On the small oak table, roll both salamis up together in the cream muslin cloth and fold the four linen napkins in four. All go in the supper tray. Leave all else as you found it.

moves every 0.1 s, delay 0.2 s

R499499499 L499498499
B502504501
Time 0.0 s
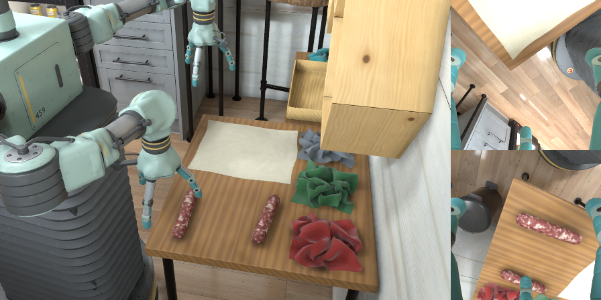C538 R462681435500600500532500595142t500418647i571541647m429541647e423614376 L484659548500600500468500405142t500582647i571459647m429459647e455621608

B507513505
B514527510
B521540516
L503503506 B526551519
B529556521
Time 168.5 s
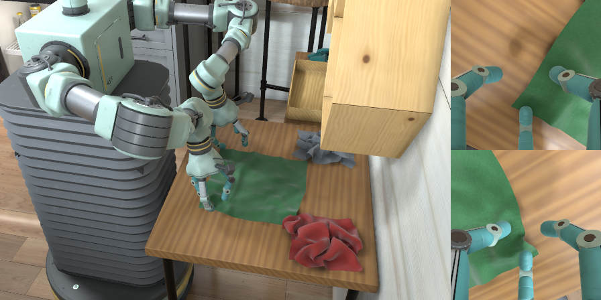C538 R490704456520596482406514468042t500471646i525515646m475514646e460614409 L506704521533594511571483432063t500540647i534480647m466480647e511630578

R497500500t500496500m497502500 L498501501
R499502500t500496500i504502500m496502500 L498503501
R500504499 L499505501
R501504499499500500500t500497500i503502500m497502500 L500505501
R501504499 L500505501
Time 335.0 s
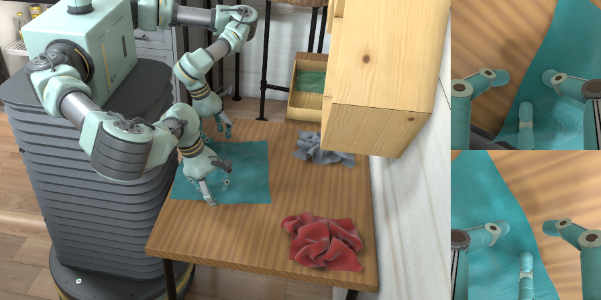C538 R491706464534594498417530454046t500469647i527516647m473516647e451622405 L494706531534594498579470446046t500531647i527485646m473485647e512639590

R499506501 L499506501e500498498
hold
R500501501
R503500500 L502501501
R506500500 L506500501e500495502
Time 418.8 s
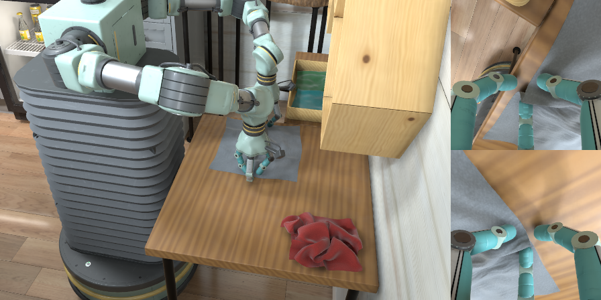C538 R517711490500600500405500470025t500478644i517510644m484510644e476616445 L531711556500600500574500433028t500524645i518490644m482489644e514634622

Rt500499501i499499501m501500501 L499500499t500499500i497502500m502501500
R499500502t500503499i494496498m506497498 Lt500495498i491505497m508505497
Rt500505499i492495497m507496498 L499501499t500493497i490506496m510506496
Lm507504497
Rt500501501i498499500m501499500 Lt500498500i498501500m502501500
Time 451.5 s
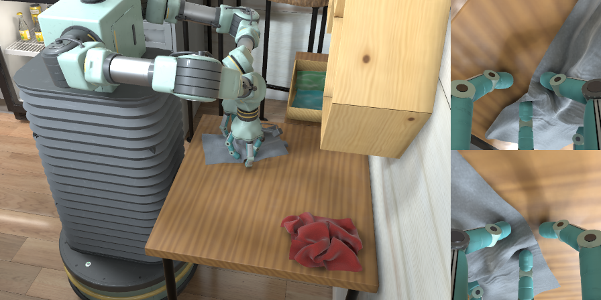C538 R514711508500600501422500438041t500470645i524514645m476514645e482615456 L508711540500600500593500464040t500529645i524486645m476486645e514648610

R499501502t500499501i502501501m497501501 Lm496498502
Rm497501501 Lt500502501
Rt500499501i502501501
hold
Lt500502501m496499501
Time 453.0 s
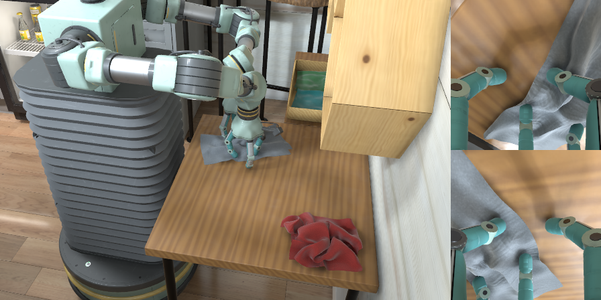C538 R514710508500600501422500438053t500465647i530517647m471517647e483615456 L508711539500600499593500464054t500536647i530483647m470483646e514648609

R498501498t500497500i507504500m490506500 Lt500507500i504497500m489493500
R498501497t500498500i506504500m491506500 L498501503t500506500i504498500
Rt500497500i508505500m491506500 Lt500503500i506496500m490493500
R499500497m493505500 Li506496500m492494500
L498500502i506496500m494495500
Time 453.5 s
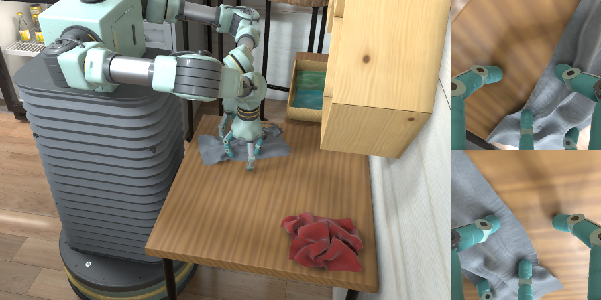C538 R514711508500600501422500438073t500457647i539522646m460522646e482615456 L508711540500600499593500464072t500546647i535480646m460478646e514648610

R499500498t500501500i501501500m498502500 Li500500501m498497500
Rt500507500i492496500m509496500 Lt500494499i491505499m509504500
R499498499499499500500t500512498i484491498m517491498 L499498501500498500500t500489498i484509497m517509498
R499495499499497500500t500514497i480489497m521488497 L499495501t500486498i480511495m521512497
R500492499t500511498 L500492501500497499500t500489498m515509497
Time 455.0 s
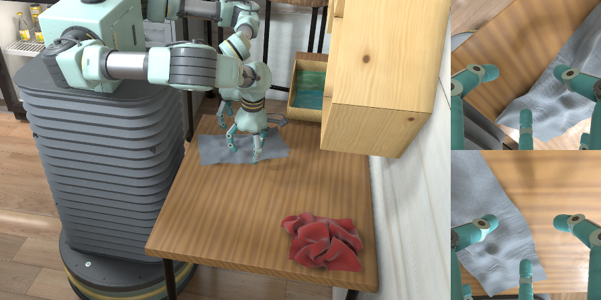C538 R516702504500600500429500430074t500455647i538523647m461522647e480608455 L506702545500600500596499473073t500545647i538478647m462478647e514643614

R511494503500487500500t500503500i498498500m502499500 L487493507500488501500t500497500i498501500m502501500
R512494506500486500500t500504499i495497499m505497499 L485494506500486500500t500496500i495503499m505503499
R513494507500485500500t500502500i499500500m501500500 L484494506500484500500t500497500i497502500m503502500
R513494510500483500500t500504500i495497499m505497499 L483495505500483500500t500497500i495503499m504502499
R512495510500483499500t500500501i501500500m499500500 L483495504500483500500t500492499i490506498m510505498
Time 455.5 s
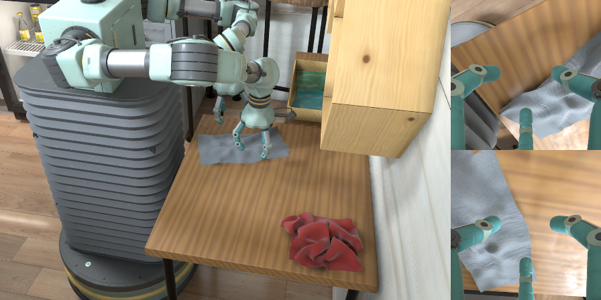C538 R522698505500600500443500418065t500459646i534520646m465520646e481607456 L501698548500600500600500491066t500542647i535480647m464480646e514643617

R509496508500487499500 L487496503500488500500t500499500i501500500m500499500
Rt500499500
R501498501500498500500 Lm495497501
hold
Li501499500
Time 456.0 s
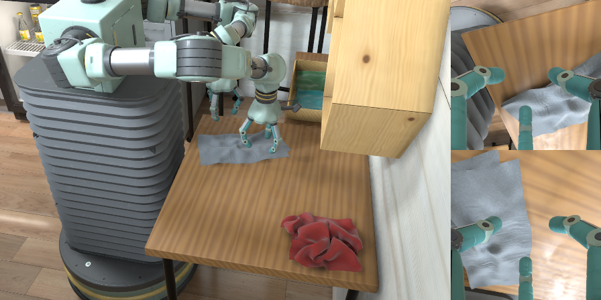C538 R526697508500600500459500409064t500460647i534519646m465520646e483607461 L496697550501600500600500509061t500539646i533481646m467480646e514645617

hold
R501499503500497500500t500502500i498499500m502499500 L496499500500497500500t500498500i497501500m503502500
R507498507500491500500t500506499i492496499m508496499 L491498501500491500500t500493499i491505498m508505498
R511497512500486500500t500501500i499500500m501500500 L486497501500485500500t500498500i498501500m502501500
R514496515500482500500t500505499i494497499m506497499 L483496500500482500500t500494498i492504498m507505498
R514496517500481500500t500501501i500500501m500500501 L483497498500481500500t500500501i501499501m499500501
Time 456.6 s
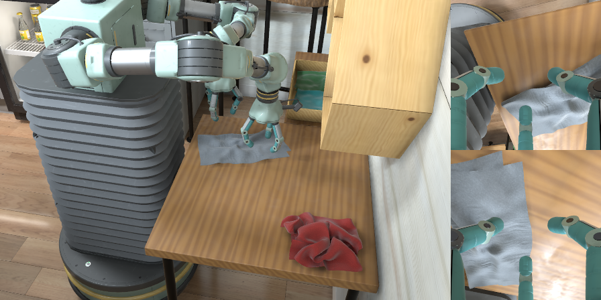C538 R527697509500600500463500407057t500463646i531518646m469518646e484607462 L495697550500600500599500514054t500536646i530483646m470482646e514645616

R513497517500481499500t500504499i495497499m505497499 L482498497500481500500m499500501
R512498517500482499500t500500501i501500501m500500501 L483498495500482500500t500500501i500500501m500500501
R511499517500482499500 L484498494500482500500t500500501i501500500m499499500
R510499517500483500500t500501500i499499500m501499500 L485499492500483500500t500499500m501500500
R509499518500483500500t500501500i500501500m499500500 L485500492500483500500e500505486
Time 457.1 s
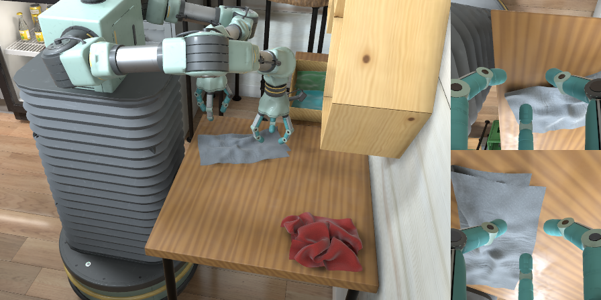C538 R533696516500600500488500401051t500466646i529516646m472517646e487608469 L488696549500600500592500540052t500535647i529483646m471483646e513649613

R509499518500483500500t500503499i497499499m503498499 L486500491500483500500t500499499i499500500e500503484
R508500519500482500500t500505499i493497498m507496498 L487500490500482500500e501501485
R507500520500482500500t500502500i498499500m502499500 L487500489500482500500t500497500i498501500m502501500e501501484
R506501521500482500500t500505499i493496498m507496498 L488501488500482501500t500493499i493504498m507505498e500499483
R505501522500482499500t500498501i503501502m497502502 L488501487500482500500t500499500i498501500m502502500e501499484
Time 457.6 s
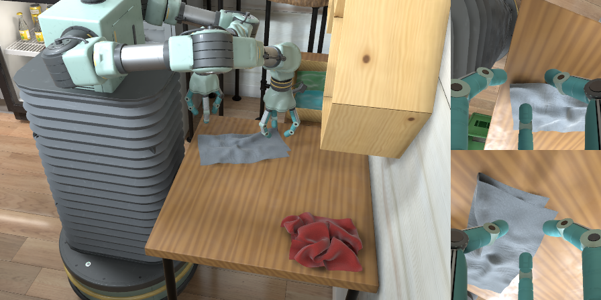C538 R538697523500600500513500401044t500469646i525515645m475514645e489611477 L483697545500600500579500561051t500534646i529483646m471483646e513651607

R504501522500482499500m497502501 L489501486500482500500t500495498i492505498m508505498
R503501522500482499500t500498501 L490502485500482500500t500502500i502499501m498498501
R501502523500482500500 L491502484500482500500t500502501
R500503523500482500500i500501500m500500501 L493503483500482500500t500502501m496498501
R499503524500482500500i500500499m501500500 L494503483500482500500t500501501i502499501m498499501
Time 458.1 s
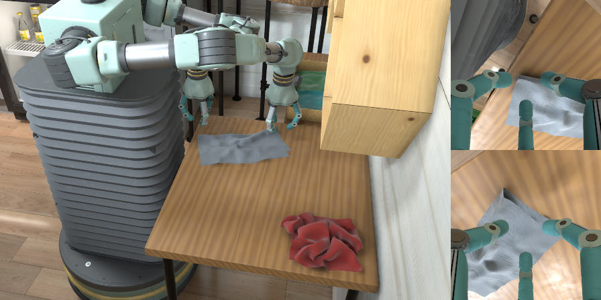C538 R540697532500600500538500408047t500469647i527515647m473516646e491613486 L478698540500600500561500579040t500529645i524486645m476486645e513651599

R498502520501485500500m501500500 L495502486499485500500
R498501512501490500500 L496501491500490500500
hold
Ri500500501
hold
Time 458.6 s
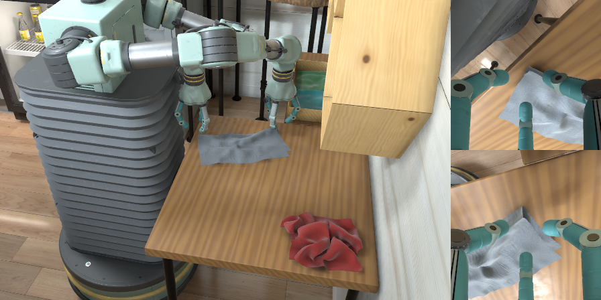C538 R540699540500600500557500418046t500469647i527515646m473516647e492616494 L476699535500600500543500590046t500531647i527484647m473484647e512655592

hold
R500502502 L500503501
R500506504 L500507501
R501510506500499500500 L500510502500499500500
R501511507 L500511502
R501511507 L500511502
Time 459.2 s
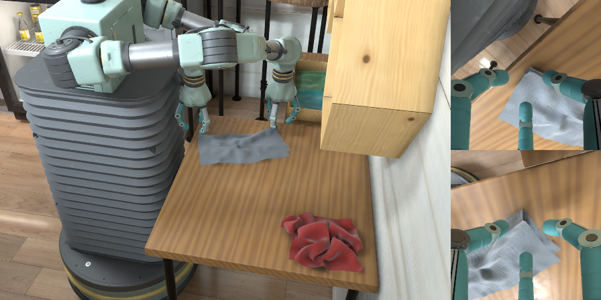C538 R541700541500600500557501418046t500469647i527516647m473516647e492617494 L477700535500600500543500591046t500531647i527484647m473484647e511656592

R501510506500499499500 L500511502500499500500
R500511504 L500511501
R500511502 L499511500
R499512500 L499512500
R499511499 L499512500
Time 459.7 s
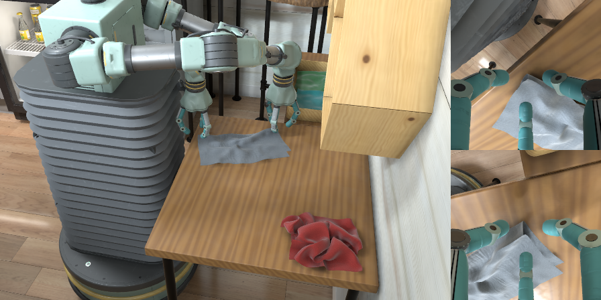C538 R542705543500600500558500419046t500469647i527516647m473516647e493621498 L477705535500600500541500591046t500531647i527484647m473484647e510659594

R498509499 L499509500
R498506500 L499506500
R499503500 L499503499
R499502500 L499503500
R499502499 L499503500
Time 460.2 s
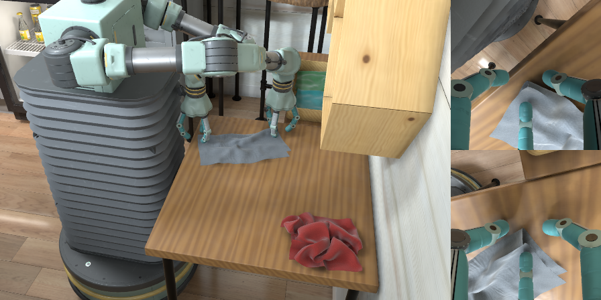C538 R542710543500600500558500419046t500469647i527516647m473516647e493624498 L477710536500600500541500591046t500531647i527484647m473484647e509662595

R498502499 L499503500
hold
L499501500500500500500
Rm499500501
hold
hold
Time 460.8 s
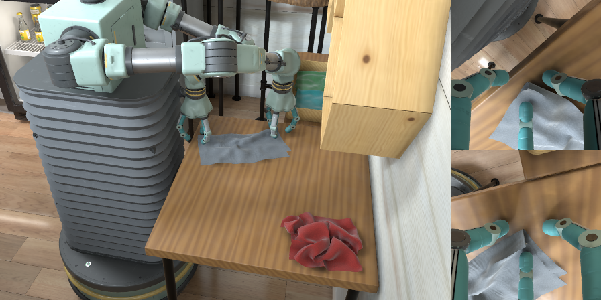C538 R542710543500600500558500419046t500469647i527516647m474515646e493625499 L477711535500600500541500591046t500531647i527484647m474485646e509663596

R498501500t500502500i497498499m501499500 Lt500498499i497502499m502501499
R498501500500500500500t500506498i492495497m506496498 L500500500t500494498i493504497m506504498
R497501500t500501500i498499499m500499500 Lt500499500i499501500m501500500
Rt500503499i496498499m504498499 L501500501t500497499i496502499m504502499
R496500500t500501501i500500501m500500501 Lt500499501i500500502m500500502
Rt500503501i498499502m501499502 Lt500497501i498501501m501501502
Rt500503501i498499501m501499502 L500499500i498501501m501501502
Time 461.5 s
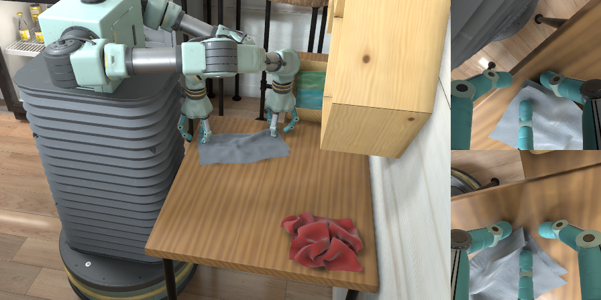C538 R541711543500600500558500419038t500472646i523513645m477514645e493625499 L477711535500600500541500591038t500528646i523486646m477486645e509663596

R497500499t500504500i497498500m501498501 L501500500t500496500i496502500m502502501
Rt500505500i496498500m503497501 Lt500495500i496502500m503503500e501497501
R496501499t500505500i496497500 Lt500498499i498501499m501502499
Rt500504500i496498500m502497501 L501500501t500495498i494504497m505504498
R496501500t500505500i496498500m503497501 Lt500495500i496502500m502502501
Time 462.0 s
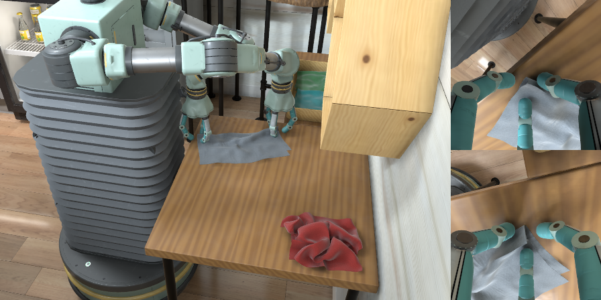C538 R541710543500600500558500419030t500477646i520511646m480513646e493625498 L478711535500600500541500591030t500523646i520489646m480488646e509663596

Rm503497501 L501500500t500497501i498501501
Rt500504500i496498500m503497501 L501499500t500498502i499501502m501501502
R497501500t500503500m503497501 Lt500496501i497502501m502502501
R497501500t500503499i496498499m502498499 L501500500t500495500i496502500m503502501
R496501500t500507497i492495496m506495497 Lt500495500i495503500m503503501
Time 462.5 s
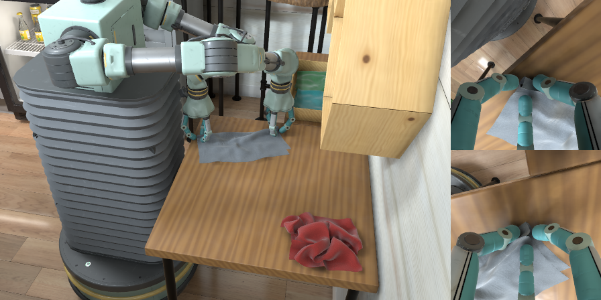C538 R540710543500600500558500419018t500483647i515509647m485510646e493624498 L479711535500600500541500591021t500518647i516491646m484490646e510662597

Rt500510496i489493494m509493495 L501501500t500494499i495503499m504503500
Lm504504500
R497499499 L500501501m502503499
Ri494497497 L500501501t500495498i493504497m505505497
R497499499t500505498m505497498 Lt500492496i489506494m509506495
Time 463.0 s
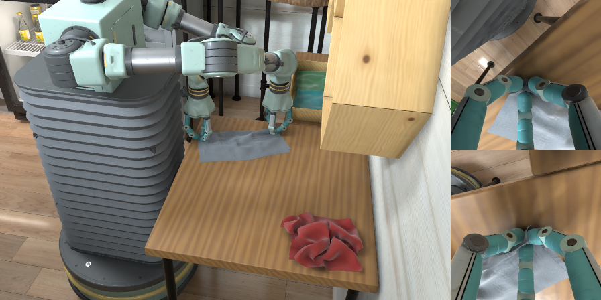C538 R539711543500600500558500419003t500490645i508504644m492505644e493624497 L479711535500600500541500591008t500511647i511494647m489492646e510662597

L500500500t500492496m509506495
Ri494496497
hold
hold
hold
Rt500506497
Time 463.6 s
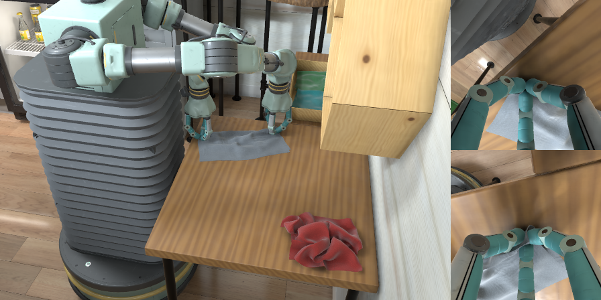C538 R539711543500600500558500419003t500490645i507505644m493505644e493624497 L480711536500600500541500591003t500508645i509496646m491495645e510662597

R499498500500499500500t500509495i489493493m509494494 L500499499500499500500t500491495i486507491m513508492
R499496500500498500500t500510495i488493492m510493493 L500497499500498500500t500490494i485508490m514508491
R499494500m511493493 L499495499
R499491499 L499493500i486507491
R499490499 L498491500
R500488499 L498489500
R500487499501501500500t500510495 L498487500501501500500
R501486499502501500500 L499486501502502500500
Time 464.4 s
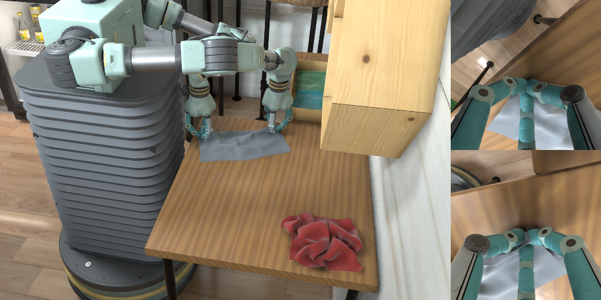C538 R539709543500600500560500420002t500491645i507505644m493505644e493622496 L480709536500600500540500592001t500507645i506499644m490496645e510661597

R501485498503502500500 L499485502
R501484498503503500500 L499484503503502500500
R501486498 L499486503502502500500
Ri488492492
hold
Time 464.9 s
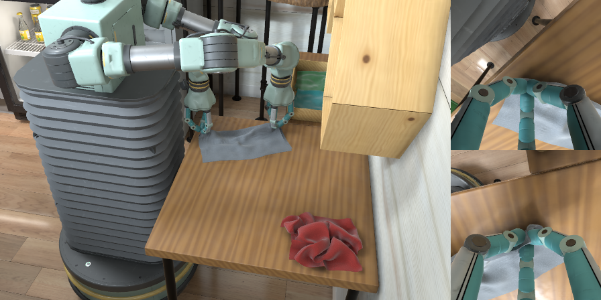C538 R540704542500600503558502419002t500491645i507505644m493505644e493619495 L480704536500600502541498591001t500507645i506499644m490496645e511657596

hold
hold
R499492499501501500500 L499493501501501500500
R500486498502502500500 L500486503502502500500
R501479497503503500500 L500479504503504501500
R502476497503504499500 L500476505503504501500
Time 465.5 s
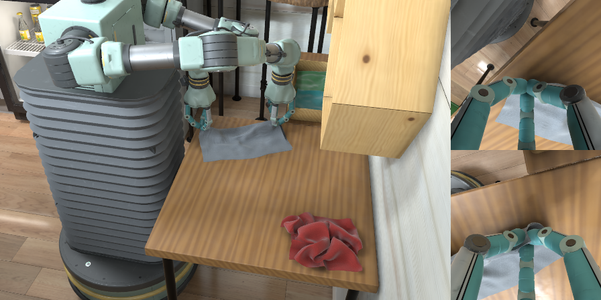C538 R540702542500600503557503418002t500491645i507505644m493505644e493618494 L480702537500600503543497590001t500507645i506499644m490496645e512655595

R502474498503505499500 L500475506503504502500
R502473498503505499500 L501474507503504502500
R502473497503505499500 L501474508503505502500
R502474497503505498500 L502474509503505502500
R502475497503506498500 L502475510503506502500
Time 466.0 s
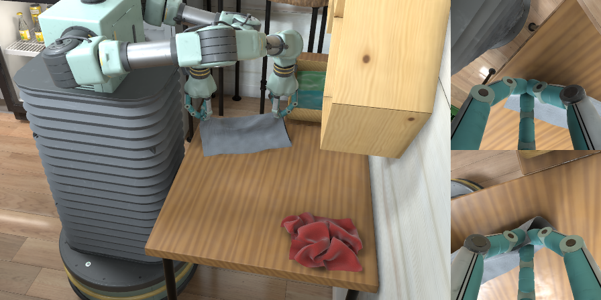C538 R542693541501600507552506415002t500491645i507504644m493505644e492613490 L480693539498600507547494588001t500507645i506499644m490496645e514647594

R502477497503506498500 L502477510503506502500
R502479497503506498500 L502480511504506502500
R502482498504506498500 L503482511504507501500
R503485498504507498500 L504485513504507501500
R503487498504508497500 L505487515504508501500
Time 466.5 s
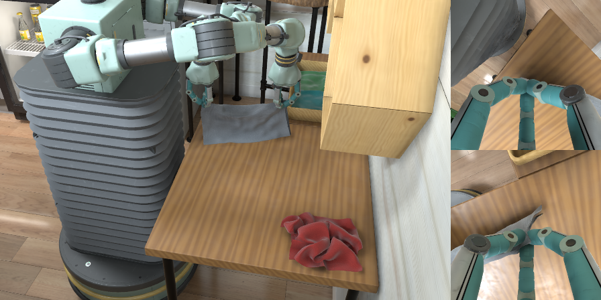C538 R543683540504599511546508411002t500491645i507504644m493505644e490607487 L481683544496599512554492583001t500507645i506499644m490496645e516639596

R503488499504509497500 L506489518505509502500
R504489501504510497500 L508490521505510502500
R504490502504511497500 L509490524505511502500
R505491502504511496500 L510491526505511502500
R504492503503512496500 L510492527505511501500
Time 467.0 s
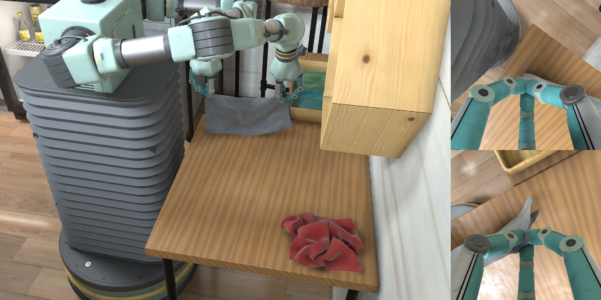C538 R545678540510598516536512407002t500491645i507504644m493505644e489605483 L484678550496598518564489576001t500507645i506499644m490496645e516631601

R504493503503512496500 L511493526505511501500t500490495
R503495503503511496500 L511495525505511501500
R502496503504510496500 L510496523505510501500
R502497502504509496500 L509497521505510500500
R502498501504509497500 L509498520505509500500
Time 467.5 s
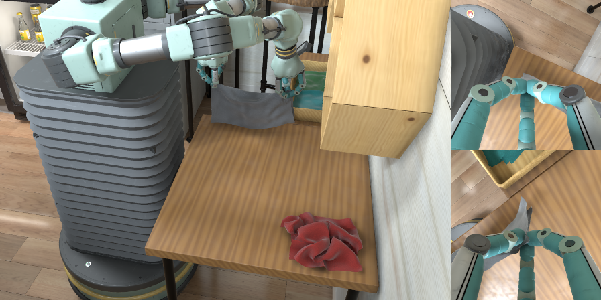C538 R547675541517597518521515403000t500491645i505504644m494505644e488604481 L489675561497597525575485564001t500507645i507498644m490496645e516624610

R501498501503509497500 L508498518505509500500
R501499501503508497500 L508499517505508500500
R500499502503508497500 L508499516504508499500
R500499502503507497500 L508499516504507499500
R500499502502507497500 L508499515504507499500
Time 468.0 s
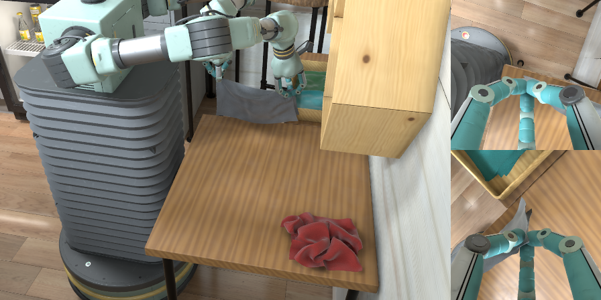C538 R549675542525595520509519402000t500491645i505504643m494505644e488603479 L493675569501595532583482553001t500507645i506498644m490496645e515618616

R499498502502507497500 L507498513504507499500
Re500498502 L504499509m516507491
L502498505
R499499499i490493493
hold
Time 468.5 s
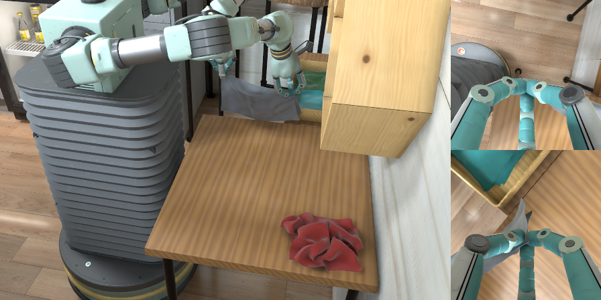C538 R550675543530593520500521402000t500491645i505504643m494505644e488602479 L497675575505593537588478543001t500507645i506498644m490496645e514614620

hold
hold
hold
hold
hold
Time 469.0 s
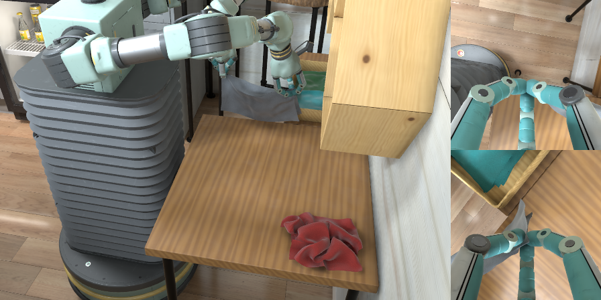C538 R550675543531593520500522402000t500491645i505504643m494505644e488602479 L497675576505593537588478542001t500507645i506498644m490496645e514614621

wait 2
L499500500500501500500
R498503499501503499500 L502504505501504499500
R498508499502507499500 L506508511502507499500
R497512498503509499500 L508511514502509498500
R497512498503508499500 L507512513502509498500
R497511497503506499500 L504511509502507497500
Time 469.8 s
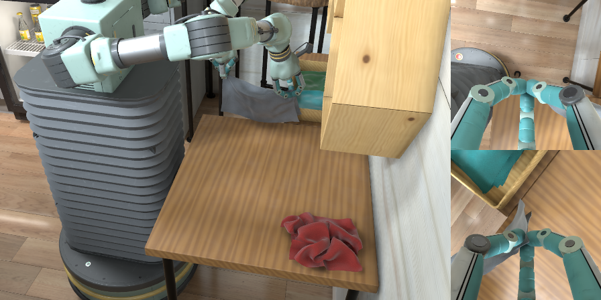C538 R550677543532593520496523403000t500491645i505504643m494505644e488602478 L499677578508592538590477538001t500507645i506498644m490496645e514614622

R497510497503504498500 L502510504502505497500
R496509495503502499500 L499509498502502497500
R496508493504500499500 L496508493502500497500
R495507489504498499500 L493507487502499497500
R494506487504497498500 L490506482502498497500
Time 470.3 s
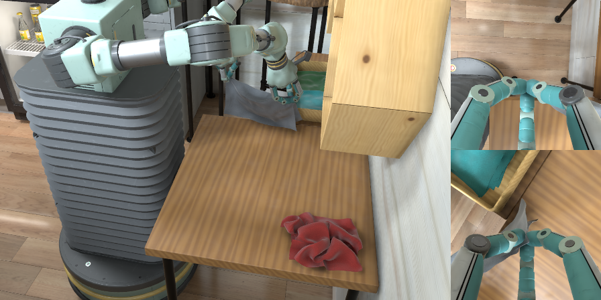C538 R549682542535591522489527404000t500491645i505504643m494505644e488605476 L501682581514591539591473530001t500507645i506498644m489496645e513615623

R493505484503496498500 L488505479502497497500
R492505484503496499500 L487505477502496497500
R492504483502495499500 L488505477501496498500
R493504484502495500500 L489505477501496498500
R494503485502495500500 L489504477501496499500
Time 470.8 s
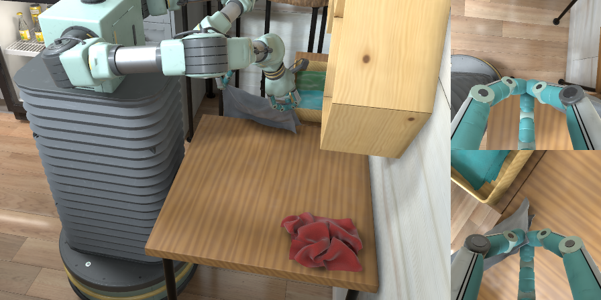C538 R547684537535589528494532405000t500491645i505504643m494505644e486608468 L497684574516589542589468533001t500507645i506498644m490496645e515617612

R494504485502496500500 L489503477501496498500
R494503484502496500500 L489503477501496499500
R493504484501496500500 L489503477500496499500e499503472
R494504484501496500500 L490504477500497499500
R494505484501496500500 L490505478500497498500
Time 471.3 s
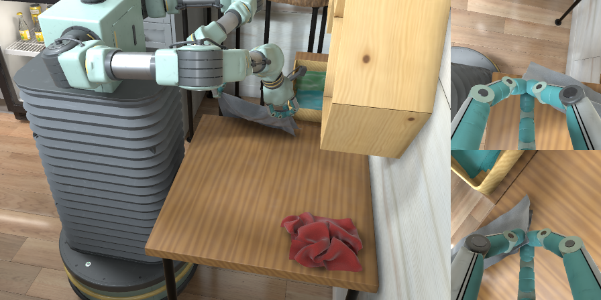C538 R544686531534588532500534406000t500491645i505504643m494505644e484611460 L493686564516588544586466537001t500507645i506498644m490496645e516621599

R494505484502497500500 L491506480501498498500
R493506484502498500500 L491507481501499498500
R493508484503498500500 L491508482500499498500
R493509485 L492509483500500497500
R495507489502499501500 L494506488
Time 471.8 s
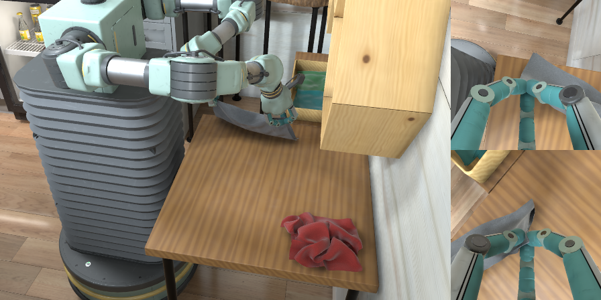C538 R542689524532588536505536407000t500491645i505504643m494505644e480613453 L489689556516587546584464539001t500507645i506498644m490496645e515623588

L496503494
hold
hold
hold
hold
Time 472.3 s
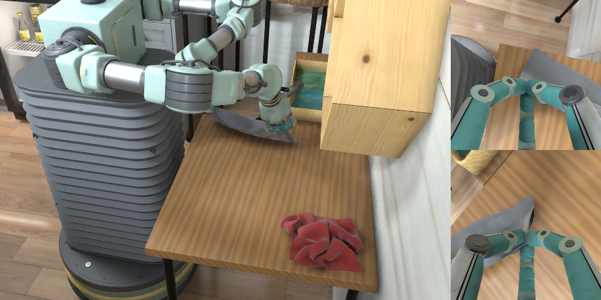C538 R541691520531587538505539408000t500491645i505504643m494505644e478616448 L487691552518587546583462540001t500507645i506498644m490496645e514625581

hold
R498498502 L500499501
L500499502
hold
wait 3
R498503496501499500500 L497503495500499499500
